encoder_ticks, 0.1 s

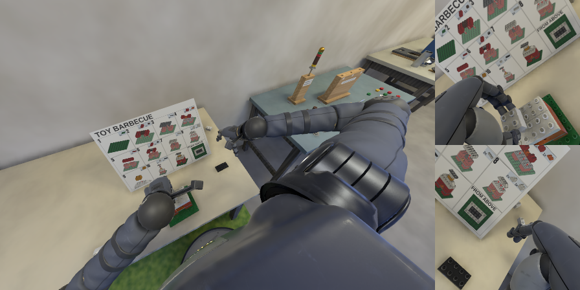R joints 1 83 -30 133 31 -51 61, 401 -320 124, 0 0 -100, 100 6 0, 96, tips 15 -13 123, 24 106 124, 6 107 125, -10 40 66, -22 39 60. L joints 29 13 -70 131 -2 -113 65, 347 -11 137, -1 0 -100, -99 10 1, 26, tips 14 -25 124, 23 -65 125, 6 -66 125, -10 -42 56, -22 -41 51. Torso joints 700. Base. Head -37 53. Camera 110 -45 663, 48 -36 -80, -60 -80 0
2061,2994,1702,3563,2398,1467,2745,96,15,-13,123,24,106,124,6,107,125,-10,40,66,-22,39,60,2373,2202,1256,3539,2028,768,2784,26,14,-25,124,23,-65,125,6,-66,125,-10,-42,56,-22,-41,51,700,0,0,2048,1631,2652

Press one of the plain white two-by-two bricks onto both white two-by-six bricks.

2061,2994,1702,3563,2398,1468,2746,96,15,-13,123,23,107,124,6,107,125,-10,40,66,-21,39,60,2368,2196,1249,3523,2021,781,2788,11,17,-55,114,21,-50,120,5,-53,119,-10,-43,56,-21,-41,51,701,0,0,2048,1632,2651
